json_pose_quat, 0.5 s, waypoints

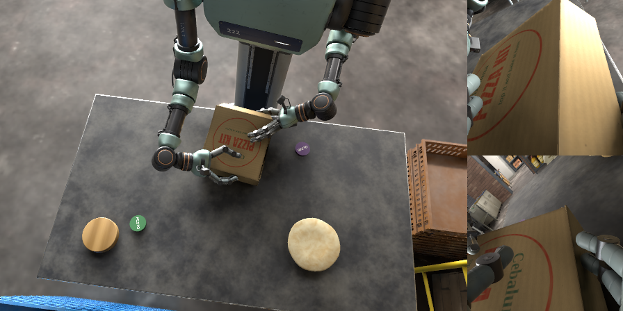R 386 12 87, -27 91 -31, 80 4 -60, 62, tips 0 -39 146, 12 37 147, -12 42 147. L 221 45 104, 26 -83 -49, -91 -4 -41, 125, tips 0 72 145, 12 -70 147, -12 -70 147. Base. Camera 781 82 1172, -37 -7 -93, -26 96 3
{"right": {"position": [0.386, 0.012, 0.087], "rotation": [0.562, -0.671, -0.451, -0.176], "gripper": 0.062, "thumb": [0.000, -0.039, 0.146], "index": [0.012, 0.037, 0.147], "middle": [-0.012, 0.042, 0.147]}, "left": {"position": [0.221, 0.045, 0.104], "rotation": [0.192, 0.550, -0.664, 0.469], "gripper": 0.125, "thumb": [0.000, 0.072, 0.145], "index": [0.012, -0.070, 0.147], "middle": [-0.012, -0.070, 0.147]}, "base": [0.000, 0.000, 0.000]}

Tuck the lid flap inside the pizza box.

{"right": {"position": [0.381, 0.013, 0.086], "rotation": [0.569, -0.670, -0.445, -0.168], "gripper": 0.041, "thumb": [0.000, -0.040, 0.145], "index": [0.012, 0.038, 0.147], "middle": [-0.012, 0.020, 0.144]}, "left": {"position": [0.234, 0.044, 0.111], "rotation": [0.189, 0.545, -0.666, 0.473], "gripper": 0.105, "thumb": [0.000, 0.061, 0.149]}}
